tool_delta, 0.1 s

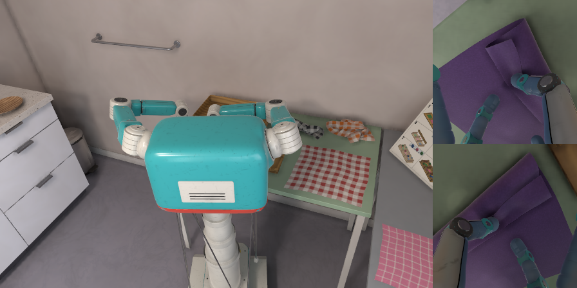R -82 1073 1304, 1 100 0, -31 0 -95, 24, tips 0 -18 123, 96 0 108, 0 19 123, -96 0 108. L -247 1073 1370, 1 100 0, 21 0 98, 23, tips 0 19 123, 96 0 109, 0 -18 123, -93 0 111. Base. Camera 1095, -6 62 78, 100 9 0

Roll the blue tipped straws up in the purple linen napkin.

R501500486500500500501t500499499i500500500m500500500r500500500 L501500485500501500499t500501500i500500500m500500500r497500497
